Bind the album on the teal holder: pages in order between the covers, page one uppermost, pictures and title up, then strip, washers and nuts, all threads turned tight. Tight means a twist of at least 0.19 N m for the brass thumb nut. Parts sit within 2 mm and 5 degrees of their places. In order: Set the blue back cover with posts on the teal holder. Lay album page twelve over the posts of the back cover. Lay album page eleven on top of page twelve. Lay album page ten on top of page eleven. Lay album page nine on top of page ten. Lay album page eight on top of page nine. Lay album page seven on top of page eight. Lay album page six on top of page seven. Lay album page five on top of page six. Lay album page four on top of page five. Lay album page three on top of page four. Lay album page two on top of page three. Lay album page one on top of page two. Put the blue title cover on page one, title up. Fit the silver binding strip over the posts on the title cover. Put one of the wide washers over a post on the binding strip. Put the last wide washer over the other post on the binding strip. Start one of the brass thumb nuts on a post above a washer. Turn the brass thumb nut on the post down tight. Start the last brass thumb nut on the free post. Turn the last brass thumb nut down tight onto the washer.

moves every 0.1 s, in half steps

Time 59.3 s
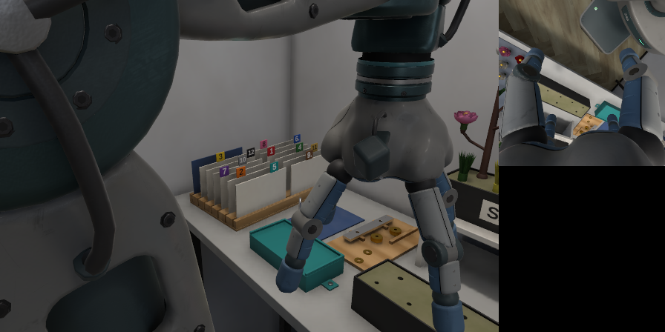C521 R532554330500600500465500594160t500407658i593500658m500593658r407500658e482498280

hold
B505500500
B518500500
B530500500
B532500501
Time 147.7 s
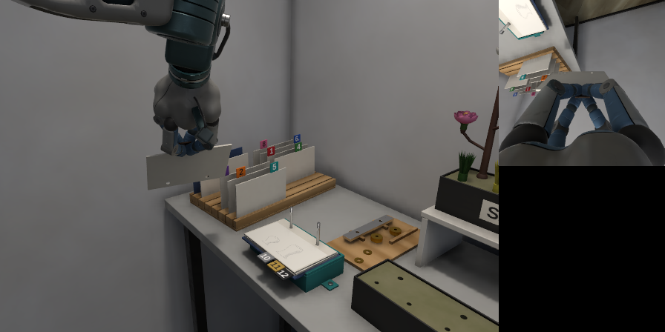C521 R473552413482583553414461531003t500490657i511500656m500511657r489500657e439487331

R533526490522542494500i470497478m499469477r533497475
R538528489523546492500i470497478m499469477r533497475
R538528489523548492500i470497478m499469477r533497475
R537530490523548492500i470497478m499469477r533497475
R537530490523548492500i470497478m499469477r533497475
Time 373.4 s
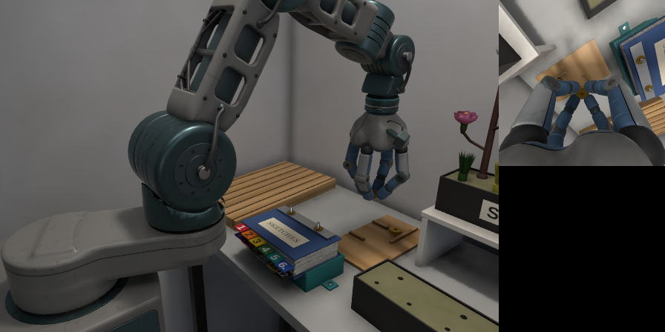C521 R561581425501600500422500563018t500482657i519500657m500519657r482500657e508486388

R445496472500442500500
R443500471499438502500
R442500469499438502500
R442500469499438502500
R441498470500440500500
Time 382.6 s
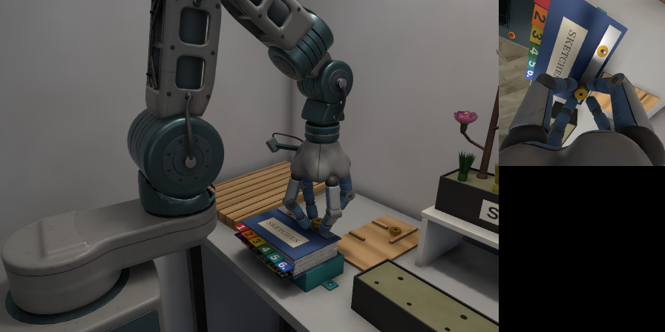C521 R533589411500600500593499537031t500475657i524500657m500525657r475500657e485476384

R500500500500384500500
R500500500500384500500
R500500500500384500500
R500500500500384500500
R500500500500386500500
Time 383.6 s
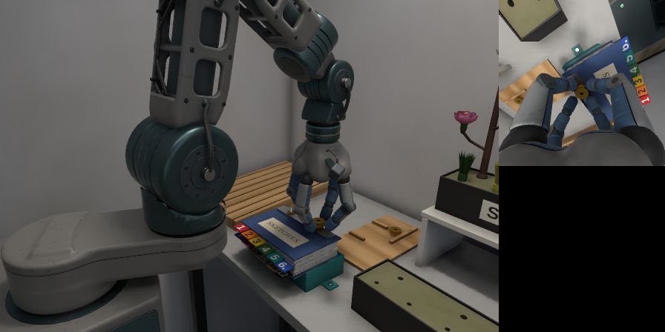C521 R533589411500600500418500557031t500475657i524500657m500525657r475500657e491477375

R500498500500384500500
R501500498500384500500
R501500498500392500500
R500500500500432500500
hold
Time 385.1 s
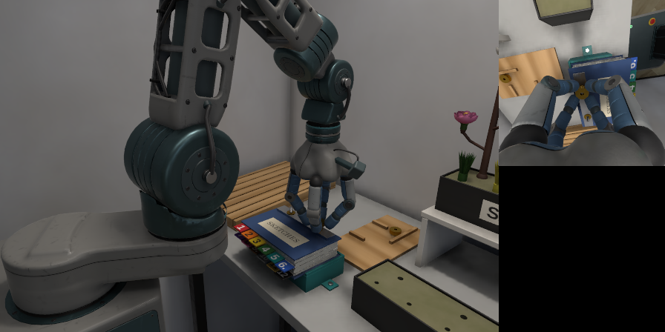C521 R533589411500600500410500544022t500480658i521500658m500521658r480500658e491477375

R500500500500612500500t500517490i472500484m500474484r525500485
R500500500500612500500t500519489i470500482m500471482r528500483
R499500502500614500500r528500483
R499498502500614500500t500517490r527500483
R501498503500612500500
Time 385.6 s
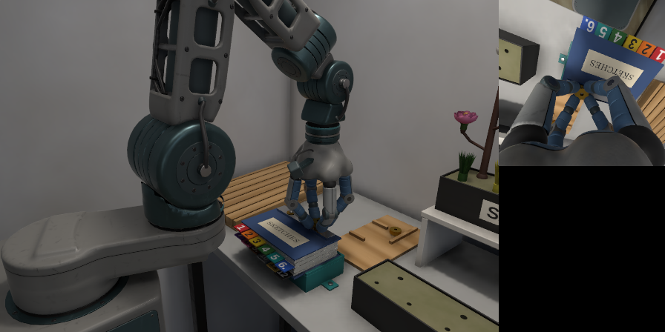C521 R533589410500600500494500600018t500482657i518500657m500519657r481500657e489477378

R501498503500612500500
R499498502500612500500
R500498500500612500500
R502498501502612501500
R502498501500612500500
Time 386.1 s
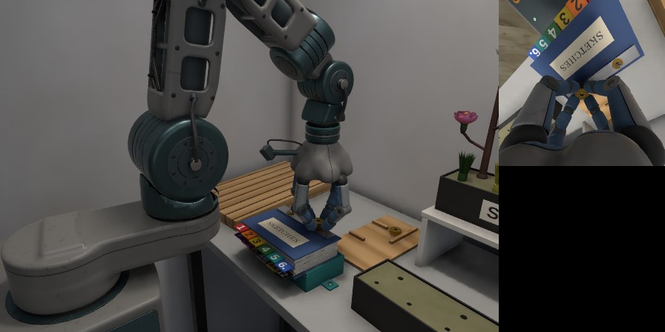C521 R533589411500600500583500556018t500482656i518500657m500519657r481500657e486476383

R499498502500612500500
R499498502500612500500
R500498500500612500500
R500498500500612500500
R500498500500612500500
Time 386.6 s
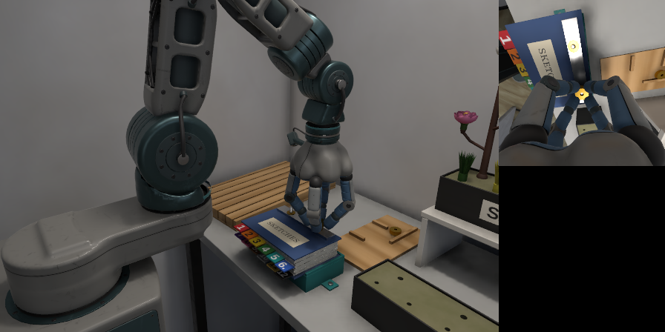C521 R533589411500600500590500457018t500482656i518500657m500519657r481500657e484477388

R500498500500612500500
R500498500500614500500
R499498502500614500500
R500498500502612501500
R500498500502612501500
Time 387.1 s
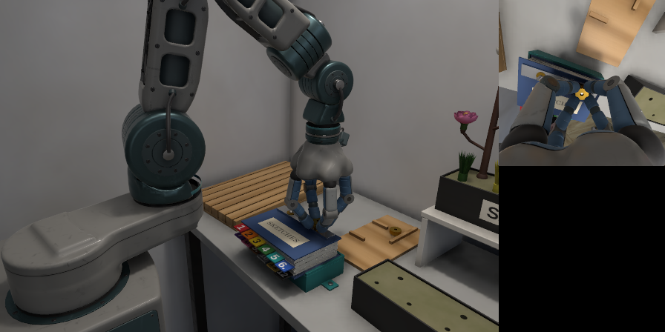C521 R533589411500600500507500400018t500482656i518500657m500519657r481500657e482477392

R499498502500612500500
R499498502500612500500
R499498502500612500500
R500498500500604500500
R499498502500564500500
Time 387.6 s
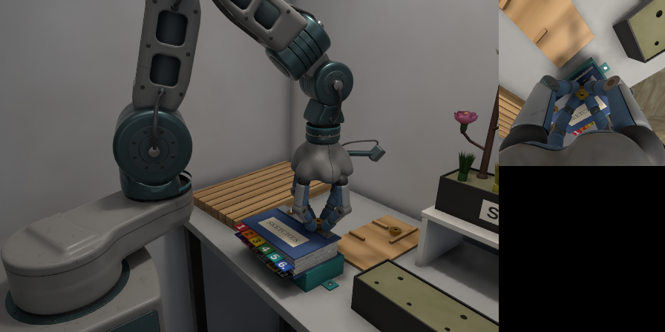C521 R533589411500600501419500442018t500482656i518500657m500519657r481500657e480478396

R499498502500524500500
hold
hold
R500498500500490500500t500513494i477500487m501478488r521500488
R500498500500476500500t500504498i492500496m500492496r507500496
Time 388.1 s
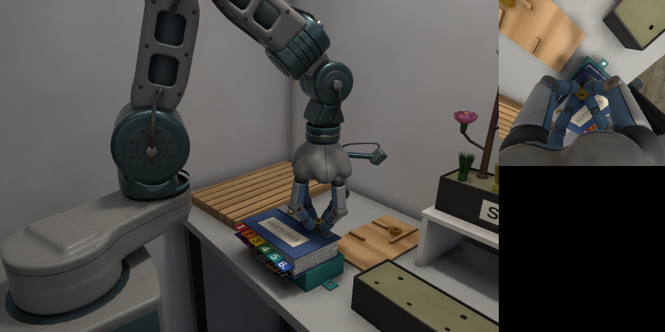C521 R533589411500600500414500449018t500482656i519500657m500519657r481500657e480478396

R499498502500440500500t500499500i501500500m500501500r499500500
R499500502500404500500t500497500i503500500m500503500r497500500
R500500500501386498500t500497500i503500500m500503500r496500500
R500500500501384498500r497500500
R500500500500384500500
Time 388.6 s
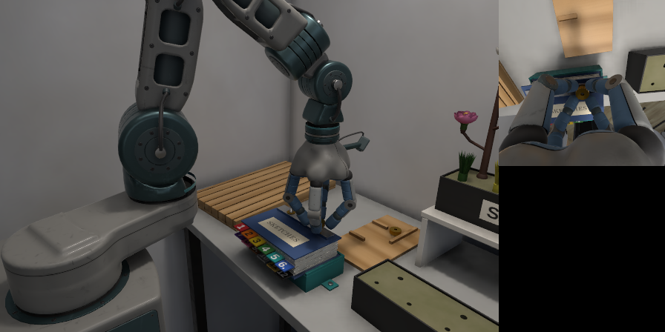C521 R533589411501600500480501402026t500478657i522500657m500523658r477500657e481477394

R501500498500384500500t500499500i502500500m500502500r499500500
R501500498500384500500r499500500
R500500500500384500500t500499500r499500500
R500500500500384500500t500499500i501500500r499500500
R500500500500386500500t500498501
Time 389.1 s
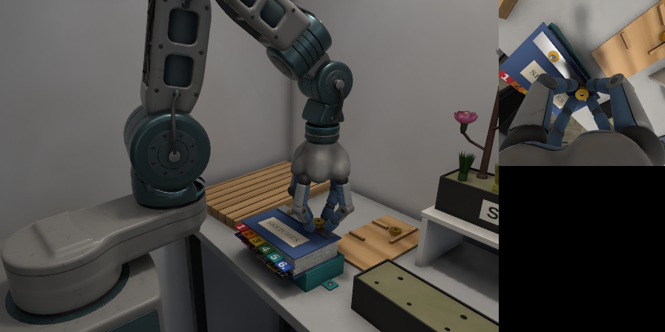C521 R533589411500600500577500436029t500477657i524500658m500525658r476500657e483477390

R500500500500386500500
R500500500500384500500e513498475
R500500500500384500500r499500500
R501500498500384500500
R500500500500384500500
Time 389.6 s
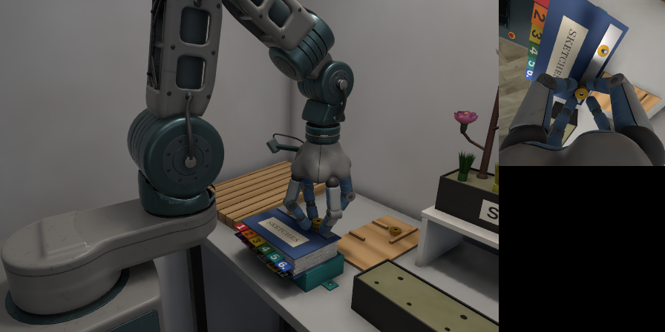C521 R533589411500600501593499537031t500475658i525500658m500525658r475500657e486476384

R500498500500384500500
R500498500500384500500
R500500500500384500500
R500500500500384500500
R500500500500384500500
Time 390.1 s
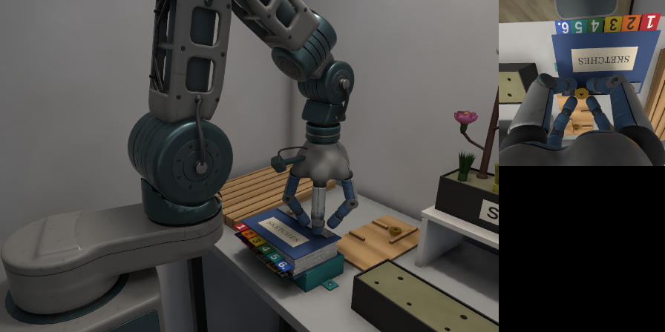C521 R533589411500600500511500599031t500475658i525500658m500525658r475500657e489477379

R500500500500384500500
R500500500501386498500
R500500500501386498500
R500500500500384500500
R500500500500384500500
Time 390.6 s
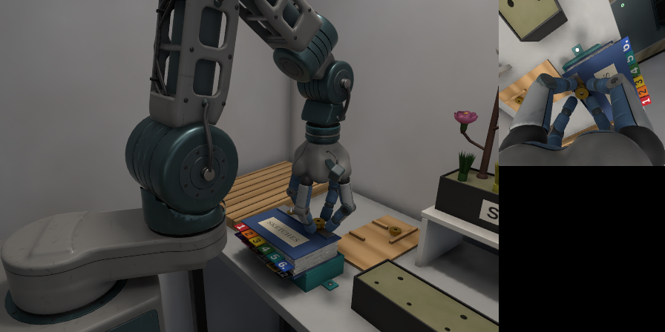C521 R533589411500600500418500557031t500475658i525500658m500525658r475500657e491477375

R500500500500384500500
R500500500501384498500
R500500500501392498500
R500500500500432500500
R500500500500476500500
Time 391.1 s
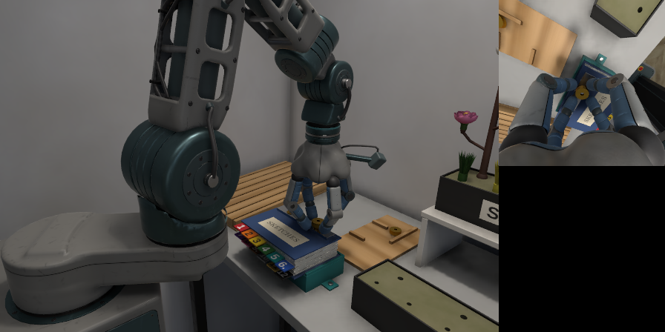C521 R533589411500600500405500468031t500475658i525500658m500525658r475500657e493478373

hold
R500498500500500500500
hold
R500500500
R500500500500506500500t500505500i495500500m500495500r505500500
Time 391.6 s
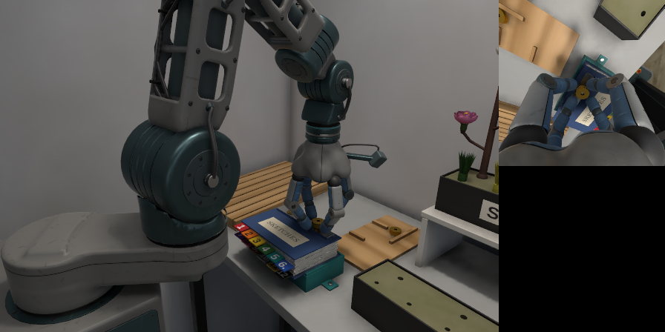C521 R533589411500600500406500466031t500475658i525500658m500525658r475500657e493478372

R500500500500530500500r510500500
R500500500500558500500t500506500i495500500m500495500r504500500
R500500500500584500500t500506500i499500500m500499500r505500500
R500500500500604500500t500504498i493500497m500493497r506500497
R500502500500612500500t500511494i481500491m500482491r517500491
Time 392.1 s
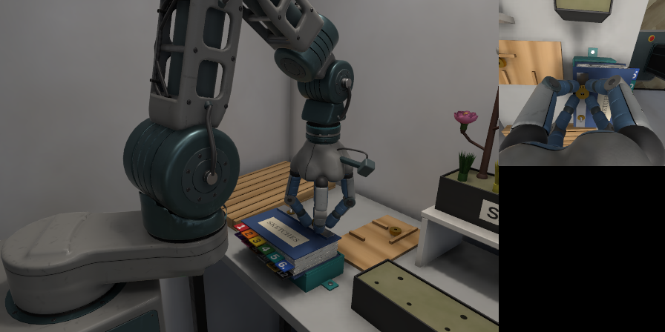C521 R533589411500600501403500525022t500481658i521500658m500521658r481500658e492477374

R498502499500612500500t500517489i472500483m500472483r527500483
R498500499499612502500t500518489i470500482m500471482r528500482
R499498502499612502500
R499498502500612500500i472500483r527500483
R499498502500612500500
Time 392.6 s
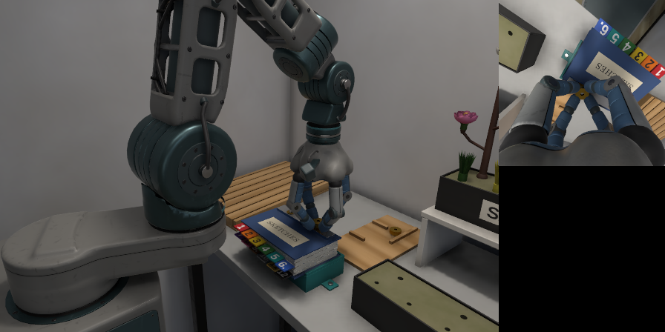C521 R533589410500600500473500596018t500482656i519500657m500519657r482500657e490477378

R499498502500612500500
R499500502500612500500
R499498502500612500500
R499498502500612500500
R499498502500612500500
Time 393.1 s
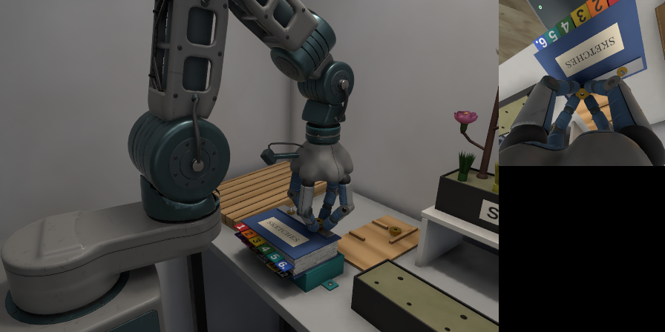C521 R533590410500600500569500572018t500482656i519500657m500519657r482500657e487476382

R499498502500612500500
R501498503500612500500
R501498503500612500500
R501498503500612500500
R501498503500612500500
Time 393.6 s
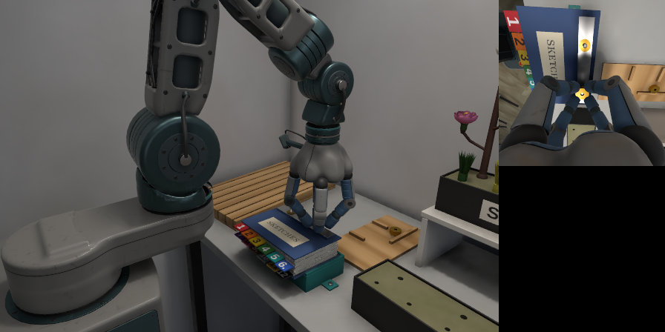C521 R533590410500600500597500476018t500482656i519500657m500519657r482500657e484477387

R501498503501614498500
R501498503501614498500
R502498501500612500500
R502498501502612501500
R502498501500612500500
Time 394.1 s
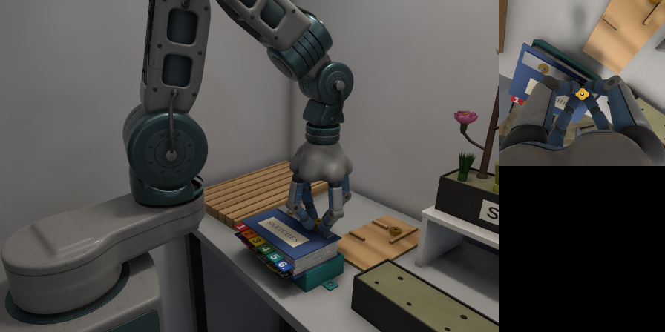C521 R533590411500600500528500404018t500482656i519500657m500519657r482500657e482477392

R502498501500612500500
R502498501500612500500
R500498500500612500500
R500498500500612500500
R500498500500604500500
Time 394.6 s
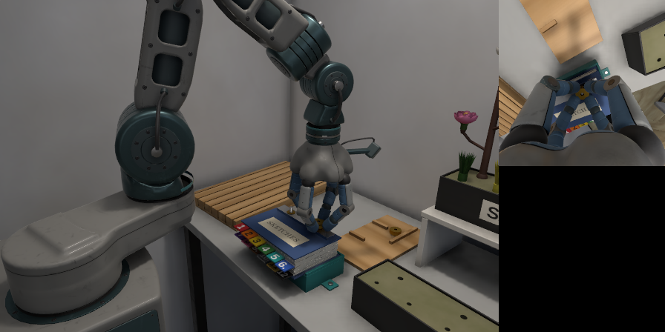C521 R533590411500600501431500427018t500482656i519500657m500519657r482500657e481477395

R500498500500566500500
hold
hold
hold
Rt500516491i471500482
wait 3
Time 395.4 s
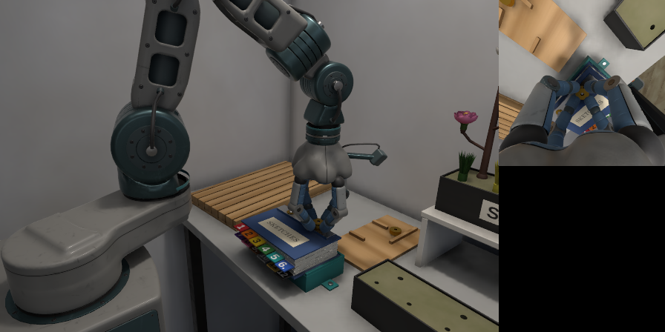C521 R533590411500600501413500450018t500482656i519500657m500519657r482500657e480478396

R500498500500494500500t500508496i485500492m500485492r515500492
R500496500500478500500t500501500i501500500m500501500r501500500
R500496500501440498500t500498500i502500500m500502500r498500500
R500496500501406498500t500496500i504500500m500504500r496500500
R500496500500388500500
